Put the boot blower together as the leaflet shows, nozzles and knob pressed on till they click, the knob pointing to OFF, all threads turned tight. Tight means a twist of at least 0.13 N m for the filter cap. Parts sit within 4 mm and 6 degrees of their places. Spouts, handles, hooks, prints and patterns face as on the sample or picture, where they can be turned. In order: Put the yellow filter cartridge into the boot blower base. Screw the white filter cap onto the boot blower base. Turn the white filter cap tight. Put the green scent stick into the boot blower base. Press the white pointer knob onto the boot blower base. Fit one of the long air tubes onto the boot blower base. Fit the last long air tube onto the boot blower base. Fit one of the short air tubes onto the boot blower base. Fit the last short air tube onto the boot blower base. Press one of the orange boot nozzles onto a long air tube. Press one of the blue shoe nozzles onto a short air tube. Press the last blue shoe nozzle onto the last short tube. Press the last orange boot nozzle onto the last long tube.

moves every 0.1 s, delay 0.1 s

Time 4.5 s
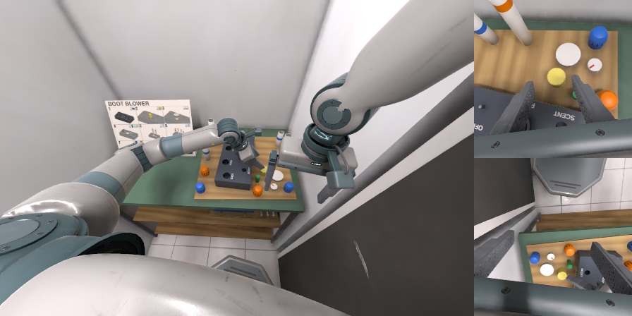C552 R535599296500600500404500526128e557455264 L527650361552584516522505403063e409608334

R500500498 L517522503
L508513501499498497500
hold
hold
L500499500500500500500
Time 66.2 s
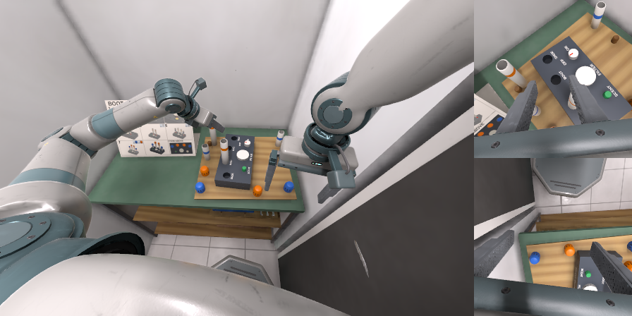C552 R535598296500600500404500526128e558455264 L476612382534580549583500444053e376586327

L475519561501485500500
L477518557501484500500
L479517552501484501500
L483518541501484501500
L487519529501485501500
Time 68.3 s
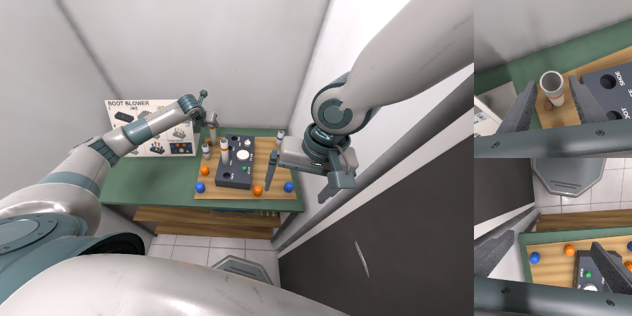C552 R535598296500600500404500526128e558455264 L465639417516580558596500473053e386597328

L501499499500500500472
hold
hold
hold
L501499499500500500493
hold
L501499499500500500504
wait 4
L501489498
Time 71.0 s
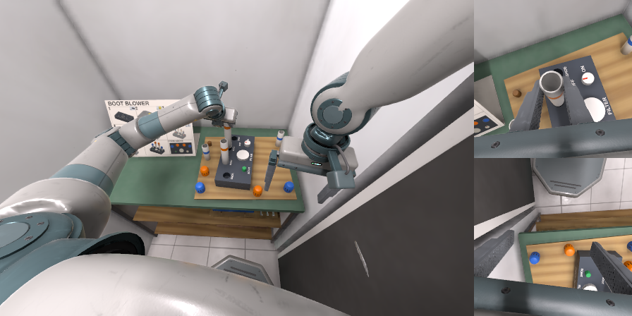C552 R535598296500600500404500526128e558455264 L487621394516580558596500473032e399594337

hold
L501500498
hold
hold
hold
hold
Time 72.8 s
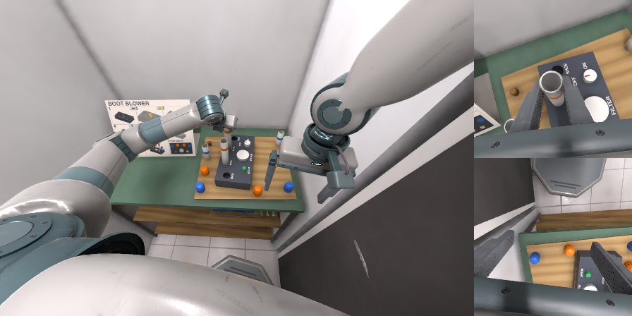C552 R535599296500600500404500526128e558455264 L487627394515580558597500474032e398598336

L500509499
L500509499
L500509499
L500509499
L500509499499500501500
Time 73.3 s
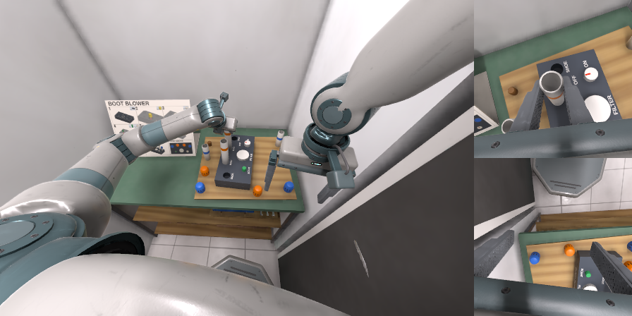C552 R535599296500600500404500526128e558455264 L487630394516580558597500474032e398599335

L500509499
L500509499
L500509498
L500511498
hold
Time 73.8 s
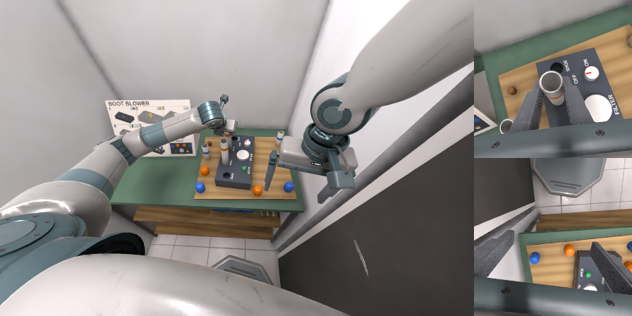C552 R535599296500600500404500526128e558455265 L487632395516580558597500474032e398600335

hold
L500505499
L500500499500500500500
L500499499
L500499499500500500514
hold
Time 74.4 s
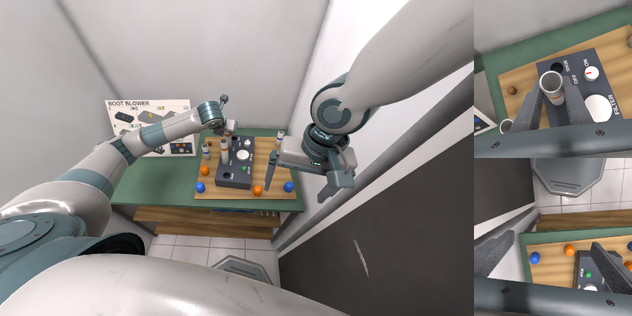C552 R535599296500600500404500526128e558455265 L487632394516580558597500474032e398600334

hold
hold
hold
hold
L501489496
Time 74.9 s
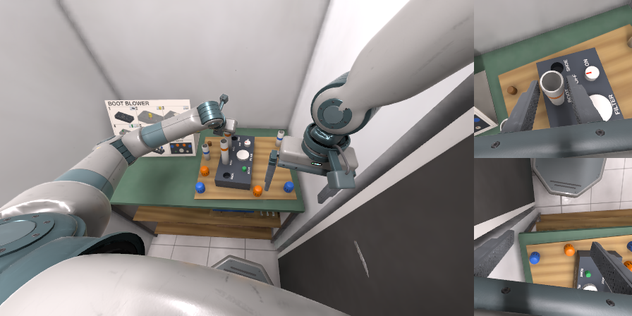C552 R535598296500600500404500526128e558455264 L487632394516580558597500474046e398600334

L501478492500501501500
L500465488
L499456486500502500500
L507451490500507500500
L518452497500514500500
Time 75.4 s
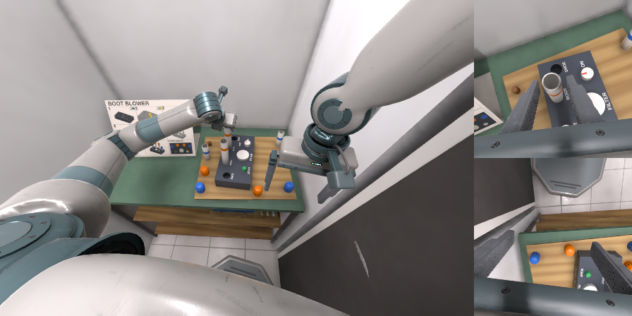C552 R535599296500600500404500526128e558455264 L487621391516580558596500472046e398596336

L536473507500520500500
L551498515500522500508
L562518519500523500500
L565526521501523500500e535508510
L566529520501523499500e537508509
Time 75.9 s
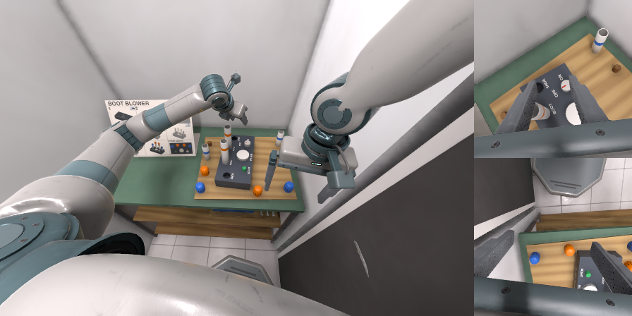C552 R535599296500600500404500526128e558455264 L504615395531580551585500447054e405592341

L565530520501522499500
L566530520501522499500
L566530520501523499500
L565530520501523499500
L564530519501523499500
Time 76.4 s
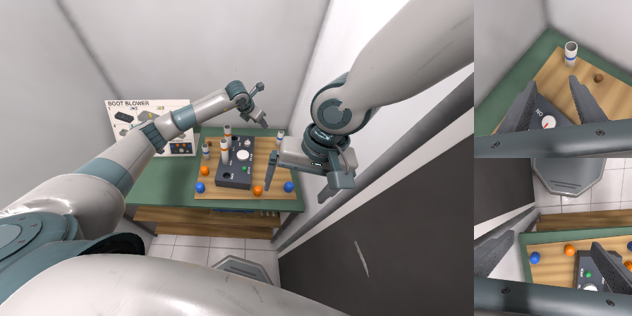C552 R535598296500600500404500526128e558455264 L531628404547580538563500422054e422594345

L560529518501522499500
L555527516501522499500
L543526511501522499500
L531524507501521499500
L517517503501515499500
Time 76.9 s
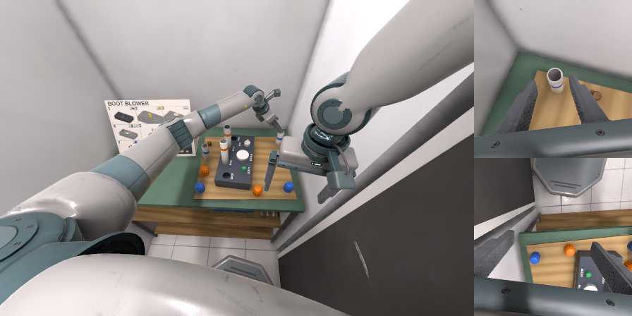C552 R534598296500600500404500526128e557455264 L553640411557580521535500406054e444593347

hold
L502502499501503500500
hold
hold
hold
hold
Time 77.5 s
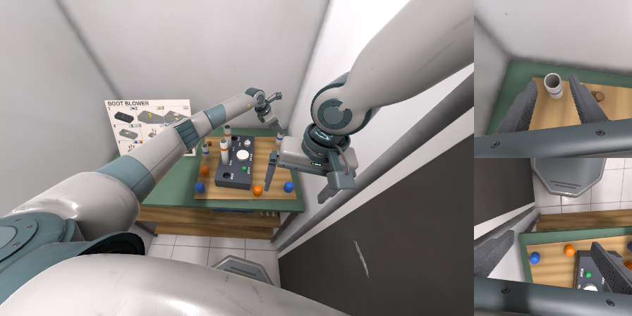C552 R534598295500600500404500526128e557455264 L556643411559579516525500403054e451593346

hold
L499499499
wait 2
L503513500500500499500
L507527502
L511537502
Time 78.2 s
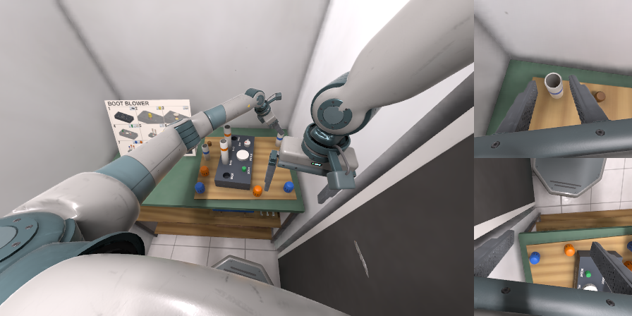C552 R534598296500600500404500526128e557455264 L557645412560579516525500403054e451593346

L512535502
L509526501
L506516500
L502507500
hold
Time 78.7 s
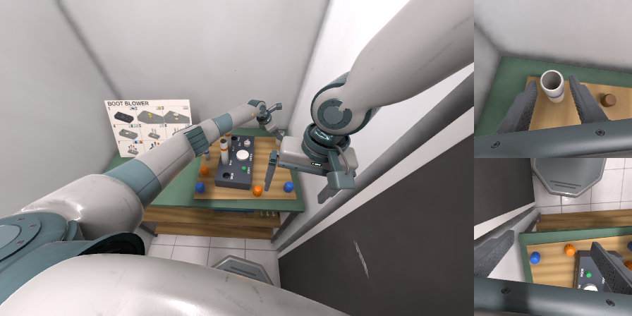C552 R534598295500600500404500526128e557455264 L560657413560579515525500403054e458597343

hold
hold
L500499498500500500471
hold
hold
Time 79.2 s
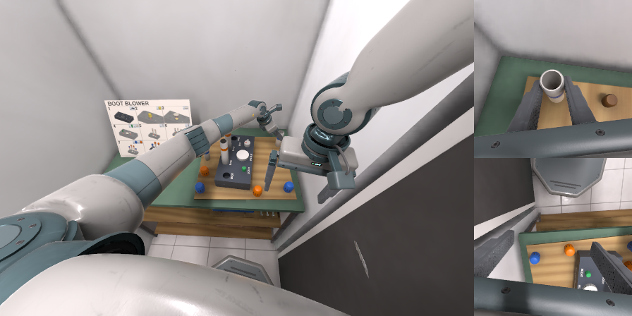C552 R534598296500600500404500526128e557455264 L561658413560579515525500403032e459598343

hold
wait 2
L500489498
L500477498
L501463499
L498454499
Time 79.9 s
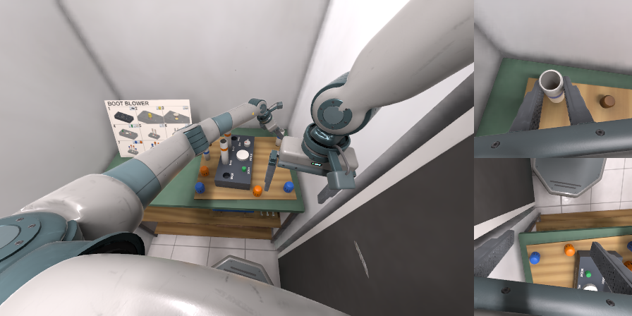C552 R534598295500600500404500526128e557455264 L561654413560579516525500403032e458597343

L489450498500501500500
L476449498500502500500
L458461497500504500500
L442473497499505500500
L432484497499505500500
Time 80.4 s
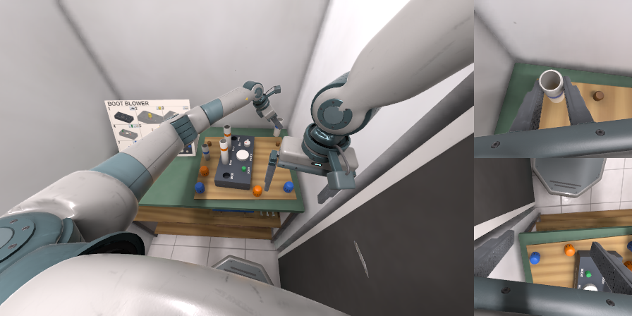C552 R534598295500600500404500526128e557455264 L552636413560579515523501403032e448590348

L429489496499505500500
L429490496500505500500
L429490496500505500500
L429490497500505500500
L429491497499504500500e451500488
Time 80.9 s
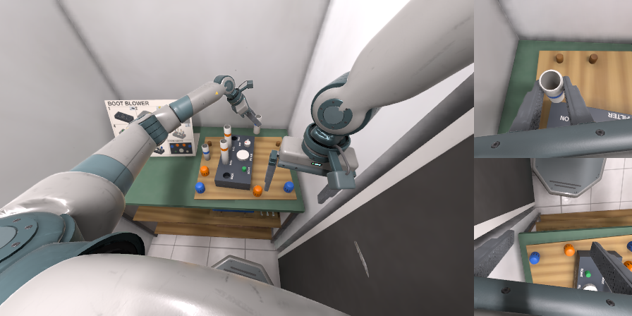C552 R535598295500600500404500526128e558455264 L523631412561579511517500401032e423589347

L431493497500504500500
L435498497500504500500
L452512497500505500500
L471525497500505501500
L488532497
